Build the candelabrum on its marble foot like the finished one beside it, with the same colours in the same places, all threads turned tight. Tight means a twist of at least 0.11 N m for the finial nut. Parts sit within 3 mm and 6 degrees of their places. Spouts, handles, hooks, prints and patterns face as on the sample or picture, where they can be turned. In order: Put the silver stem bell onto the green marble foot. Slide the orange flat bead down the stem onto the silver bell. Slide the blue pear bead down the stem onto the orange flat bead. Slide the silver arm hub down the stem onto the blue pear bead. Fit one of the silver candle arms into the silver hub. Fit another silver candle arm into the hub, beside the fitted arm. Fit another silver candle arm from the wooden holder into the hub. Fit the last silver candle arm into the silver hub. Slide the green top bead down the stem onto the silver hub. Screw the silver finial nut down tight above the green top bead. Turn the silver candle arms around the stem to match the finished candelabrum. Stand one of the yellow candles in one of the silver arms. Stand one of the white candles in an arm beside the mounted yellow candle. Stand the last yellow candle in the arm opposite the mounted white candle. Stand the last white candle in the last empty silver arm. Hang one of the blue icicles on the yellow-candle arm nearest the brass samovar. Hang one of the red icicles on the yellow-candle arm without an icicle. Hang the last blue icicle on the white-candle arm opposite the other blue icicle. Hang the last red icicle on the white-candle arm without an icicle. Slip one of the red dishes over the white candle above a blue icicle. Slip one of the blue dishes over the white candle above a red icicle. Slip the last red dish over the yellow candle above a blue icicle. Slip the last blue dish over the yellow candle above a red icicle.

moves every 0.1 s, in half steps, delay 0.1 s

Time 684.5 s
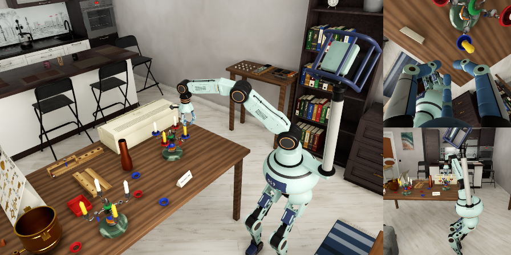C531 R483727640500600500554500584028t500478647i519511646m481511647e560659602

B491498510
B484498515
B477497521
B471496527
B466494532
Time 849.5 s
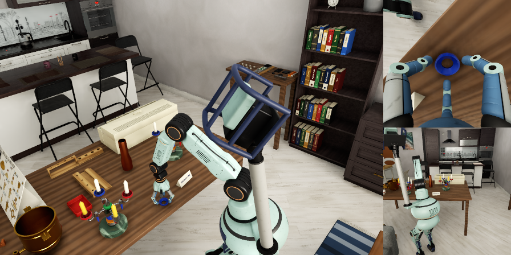C531 R444799545500600500409500542066t500459646i536521646m465520647e478662519

R500514500
hold
hold
R500500500t500504500i496498500m504498500
hold
Rt500504500i496498500m504498500
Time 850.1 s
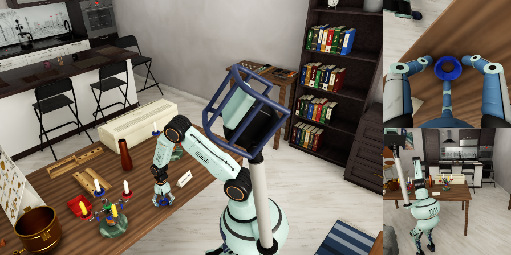C531 R444803545500600500409500542064t500460646i535520646m465520647e476664520

Rt500504500i496498500m504498500
Rt500504500i496498500m504498500
Rt500504500i497498500m504498500
Rt500504500i501500500m500501500
Rt500501500i499499500m501499500
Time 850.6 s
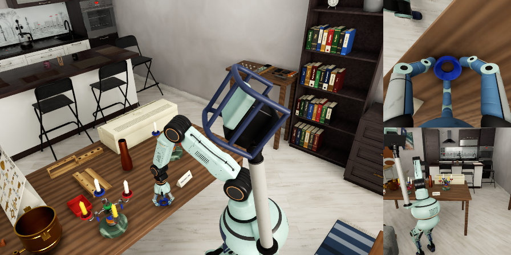C531 R444803545500600500409500542053t500466646i530518646m470517647e476664520

Rt500505499i492496498m508495498
Rt500509497i485492495m515491495
Rt500513496i482490494m518490493
hold
hold
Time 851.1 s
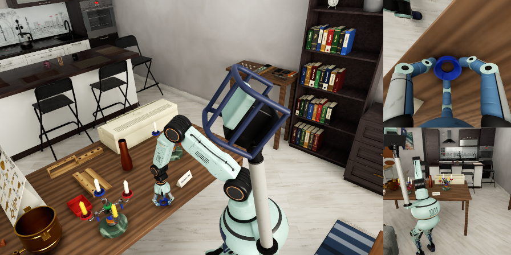C531 R444803545500600500409500542050t500468646i529517646m471516646e476664520

R500480500
R499456498
R496428493500502500500
R490410488
R483402480500502500500
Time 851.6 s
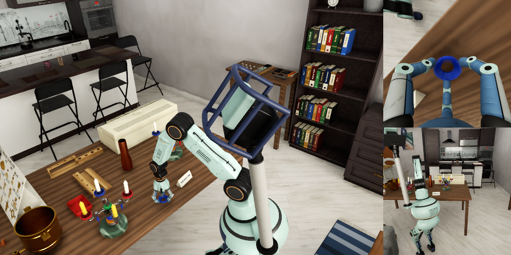C531 R443791544500600500410500543050t500468646i529517646m471516646e483655515

R477402475
R471408466500502500500
R464412459500504500500
R457418452
R452426448
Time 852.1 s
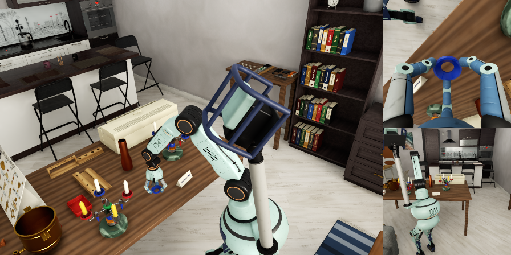C531 R437768536499600501410499544050t500468646i529517646m471516646e492645506

R449432443499502498500
R446438438
R444440436500502500500
R444440436
R444440436498502501500
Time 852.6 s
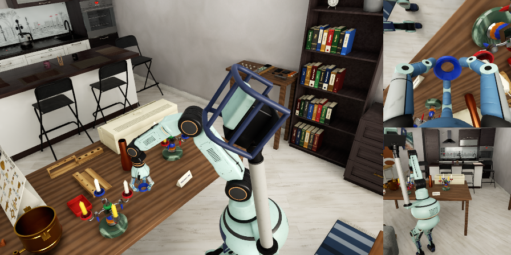C531 R423750520500600501411500546050t500468646i529517646m471516646e494642498

R444440436498504501500
R446442438
R444442436
R444442436500502500500
R446448438
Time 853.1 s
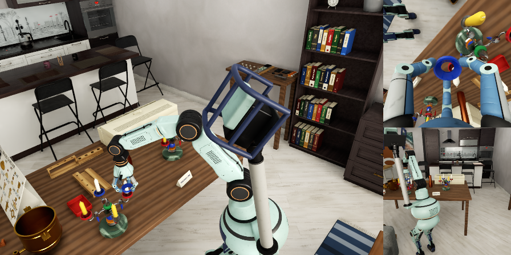C531 R407732501500600501412500548050t500468646i529517646m471516646e489645491

R449472440498502501500
R455504448498502501500
R473524470
R490530488
R499520498
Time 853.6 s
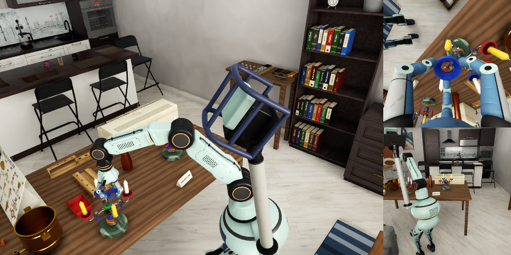C531 R397729489500600501413500549050t500468646i529517646m471516646e482651488

hold
hold
Rm517492494
R501500497
R501508483501500502500
R500516467504500502500
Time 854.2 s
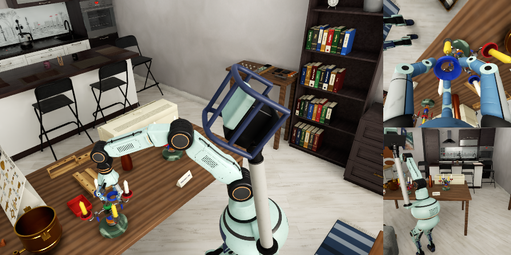C531 R397731488500600501413500549050t500468646i529517646m471516646e481651488

R498524468504502502500
R500532478
R499540491501500502500
R499544498
R498558501
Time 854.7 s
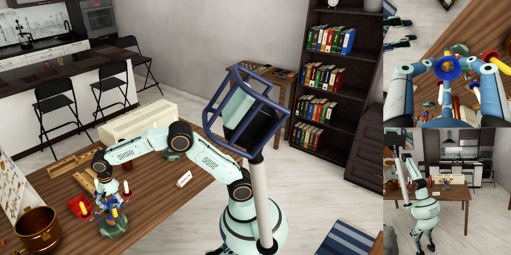C531 R397739482498600503413497550050t500468646i529517646m472516646e481652485

R499566503
R499558503
R499540503
R498520501
hold
